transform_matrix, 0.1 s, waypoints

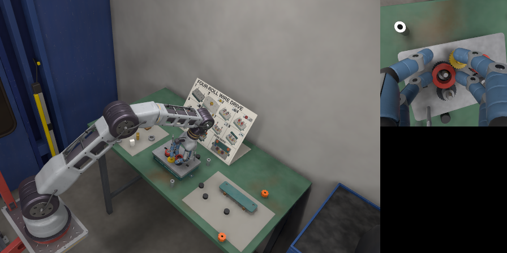R 873 -154 100, -31 24 -92, 18 96 19, 26, tips 19 -21 147, 18 21 147, -18 23 147, -18 -23 147. Base. Camera 125 -819 1156, 59 48 -65, 69 -72 9
matrix: -0.933 0.181 -0.312 0.873 0.107 0.964 0.242 -0.154 0.344 0.192 -0.919 0.100; gripper: 0.026; thumb: 0.019 -0.021 0.147; index: 0.018 0.021 0.147; middle: -0.018 0.023 0.147; ring: -0.018 -0.023 0.147
base: 0.000 0.000 0.000

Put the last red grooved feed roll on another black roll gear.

matrix: -0.933 0.182 -0.311 0.873 0.107 0.964 0.241 -0.154 0.344 0.192 -0.919 0.099; middle: -0.018 0.005 0.141; ring: -0.018 -0.003 0.140
base: -0.001 0.000 0.000
